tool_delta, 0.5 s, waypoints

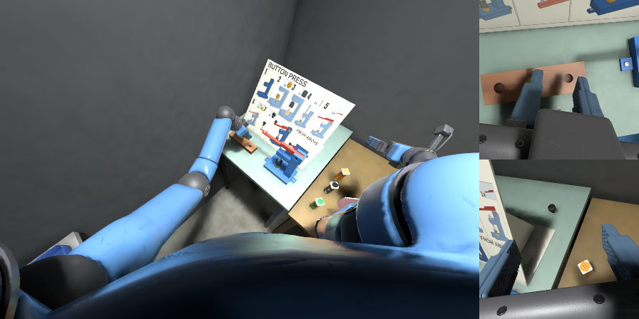R 516 468 339, 17 58 79, 96 8 -27, 94. L 39 677 561, 44 86 27, 47 3 -88, 38. Base. Camera 800, 0 86 51, 100 0 0

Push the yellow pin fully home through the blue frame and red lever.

R500500500 L487464520508507481500 B500500500
